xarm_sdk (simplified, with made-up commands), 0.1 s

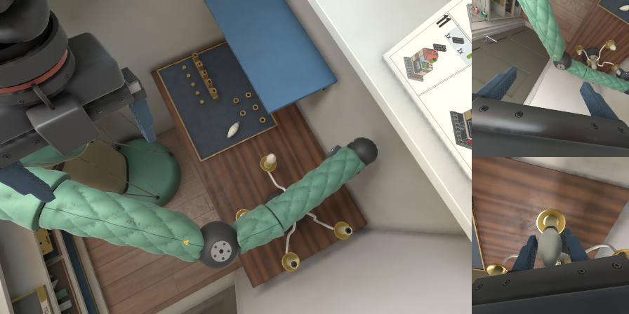R 1012 -246 261, -2 -1 -100, 71 -71 0, 46. L 464 -316 933, -6 -28 -96, 83 51 -20, 110. Base. Camera 601 -400 1215, 5 24 -97, 99 -11 2
right.set_servo_cartesian([1012.0, -246.4, 260.9, -179.8, 1.1, 45.0])
right.set_gripper_position(355)
left.set_servo_cartesian([463.5, -316.2, 932.7, -168.1, 11.9, 124.2])
left.set_gripper_position(850)
base.move(0.0, 0.0, 0.0)

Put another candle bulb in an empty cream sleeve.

right.set_servo_cartesian([1010.8, -248.3, 265.7, -179.8, 1.1, 45.0])
left.set_servo_cartesian([463.8, -316.5, 932.5, -168.1, 11.9, 124.2])
